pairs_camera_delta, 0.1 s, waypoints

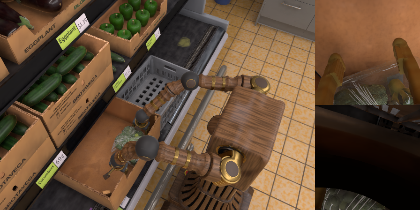R -99 139 1649, -11 39 91, 89 45 -9, 70. L -204 333 1517, -10 38 92, -89 -46 9, 70. Camera 1493, 4 -58 -81

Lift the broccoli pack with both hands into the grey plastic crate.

R: position x=-6 y=+15 z=+0 rotation rx=-4.4 ry=-2.0 rz=+1.2 | L: position x=+3 y=+0 z=+10 rotation rx=-0.2 ry=-0.3 rz=+0.2
